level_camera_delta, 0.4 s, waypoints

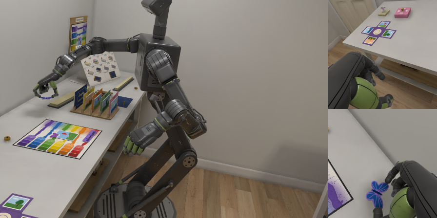R -523 624 1540, 8 98 -17, -93 1 -37, 33, tips 15 14 109, 16 79 109, 6 45 62, -10 43 56, -22 41 51. L -27 563 1007, -23 94 25, 75 1 66, 19, tips 15 -24 124, 15 -71 125, 7 -43 74, -10 -40 66, -21 -39 59. Base. Camera 727, 6 36 93, 99 -16 0

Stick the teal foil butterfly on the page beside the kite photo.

R539521438499445499485t501511498i502489497m500500500r500500500l501500500 L500500500t500500500i500500500m500500500r500500499l500500500 B500500500
